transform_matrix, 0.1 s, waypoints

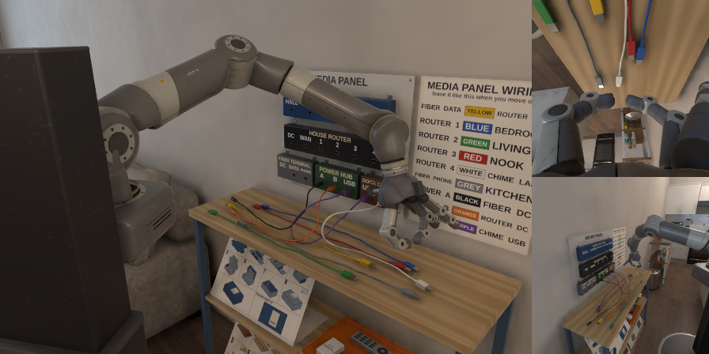R 371 -588 100, -21 -27 -94, 71 -70 5, 16, tips 0 -21 158, 30 125 157, 0 18 160, -30 125 157. Base. Camera -561 -465 582, 92 23 -33, 23 -97 -3
matrix: 0.672 0.710 -0.211 0.371 0.656 -0.703 -0.274 -0.588 -0.343 0.046 -0.938 0.100; gripper: 0.016; thumb: 0.000 -0.021 0.158; index: 0.030 0.125 0.157; middle: 0.000 0.018 0.160; ring: -0.030 0.125 0.157
base: 0.000 0.000 0.000

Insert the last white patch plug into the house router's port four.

matrix: 0.706 0.672 -0.222 0.365 0.619 -0.739 -0.266 -0.599 -0.343 0.050 -0.938 0.057; index: 0.030 0.125 0.156
